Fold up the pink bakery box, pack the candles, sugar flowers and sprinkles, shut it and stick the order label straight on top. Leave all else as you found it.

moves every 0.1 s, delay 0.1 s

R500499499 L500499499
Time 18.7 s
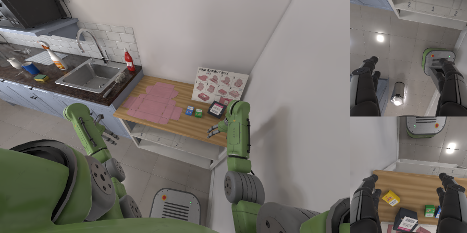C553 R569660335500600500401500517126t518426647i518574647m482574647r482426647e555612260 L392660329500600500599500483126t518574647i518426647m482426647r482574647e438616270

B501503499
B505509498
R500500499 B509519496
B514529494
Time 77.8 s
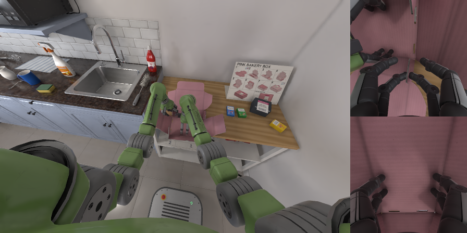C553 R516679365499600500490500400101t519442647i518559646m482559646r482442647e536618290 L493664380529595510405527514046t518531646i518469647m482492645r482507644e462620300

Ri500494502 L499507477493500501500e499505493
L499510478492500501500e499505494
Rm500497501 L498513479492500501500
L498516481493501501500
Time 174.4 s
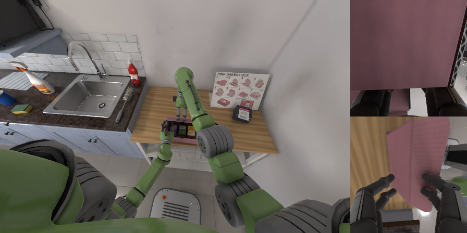C553 R509641361499600493491493401059t518462647i518537646m482536646r482463647e532591292 L487672367504510599400502504000t518505646i518494646m482495645r482507646e447644241

R500524495i500504502m500511502
R501524497i500503501m500511501
R501522500502499499500i500503500m500503500
R501520503504499499500i500502499m500494499
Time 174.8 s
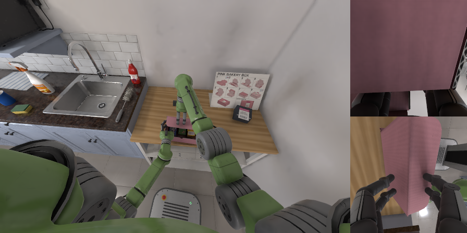C553 R509650360500600492491492401063t518462647i518541647m482547648r482463647e532595292 L487672367504510599400502504000t518505645i518494646m482495645r482507646e447644241

R501515505i500497499m500492499
R501511504i500493498m500493499
R501506503501500501500i500491499m500492499
Ri500489500m500491498
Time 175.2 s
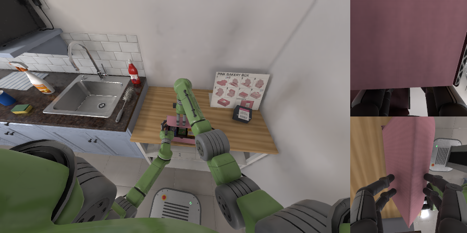C553 R509654362500600494492494401060t518462647i518538645m482539647r482463647e532598293 L487672368504511599400502504000t518505645i518493646m482495645r482507646e447644241

Rm500491498
R501501499i500492503
Ri500496503m500497500
Ri500499503m500502501 Lt500475485i500533478m500534475r500467480
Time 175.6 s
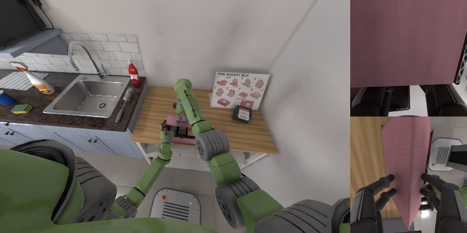C553 R509654362500600494492494401056t518462647i518534647m482533645r482463647e532598293 L487672368504511599400502504000t518505645i518493646m482495645r482507646e447644241

Ri500503502m500507502 L501499498t500491496i500513495m500513494r500488495
Ri500506500m500511502 L501499497501500499500t500501500i500500501m500500501r500501500
Ri500507498m500507501 L501499497i500499500m500499500
Ri500507497m500501500 L501498495t500501499i500498499m500499499r500501499
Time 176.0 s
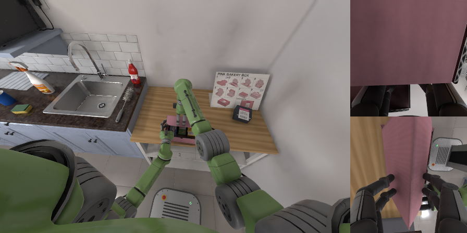C553 R509655362500600494492494401062t518462647i518541648m482541648r482463647e532598292 L487672367504510599400503504000t518509646i518492647m482493646r482510647e447644241

Ri500504496m500497499 L501498484t500501499i500498499m500498499r500501499
Ri500499497m500494499 L500498472t500504499i500494499m500495499r500505499
Ri500493499m500490498 L499499465t500512500i500488500m500488501r500512499
Ri500494502m500488498 L498498466t500517500i500484500m500483501r500518498
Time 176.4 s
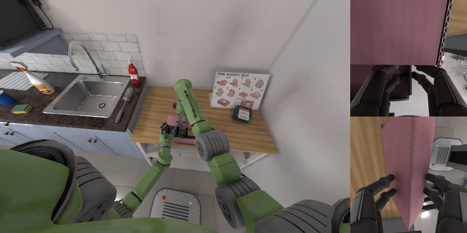C553 R509655362499600494492494401064t518462647i518542644m482540646r482463647e532599293 L487671358504510599400503504011t518514646i518487646m482488645r482516647e442643235

Rm500487498 L494499473500498500500t500519501i500481501m500480502r500523498
Ri500497503m500489500 L489500481500494500500t500518501i500481501m500480501r500522499
Rm500493501 L480500489500490500500t500517500i500481500m500480500r500517500
Ri500499501m500499503 L472499495500487500500t500518500i500481500m500480500r500514501
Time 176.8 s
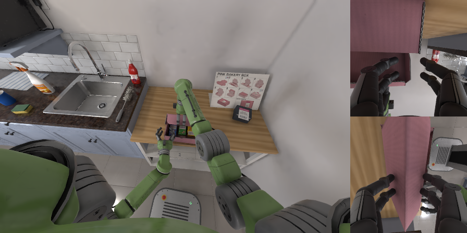C553 R509655363499600494492494400059t518462647i518538647m482532646r482462647e532599293 L482671350497511599400503496056t518537647i518465647m482465647r482540645e436641231

Ri500500499m500504502r500501499 L466497503497486501500i500485500m500485500r500510501
Rm500509502r500502499 L466496511491488501500
Rm500512501 L472494522484495502500
Rm500512499 L479491530480501502500t500501500
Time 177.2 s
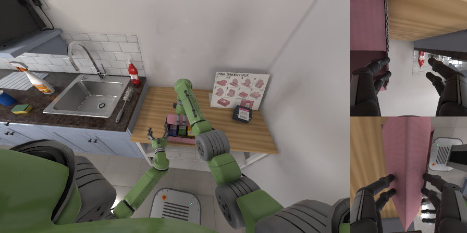C553 R509655363499600494492494401060t518462647i518539646m482540648r482462646e532599293 L468671354482523596402500481083t518549647i518451647m482451647r482550646e440640229

Rm500505498 L483487535479505501500
Ri500497500m500496498r500502501 L485488537477506501500
R501500499500500500500i500496500m500493499 L486489538476507502500
Ri500494501m500493500r500503502 L492491538478512503500
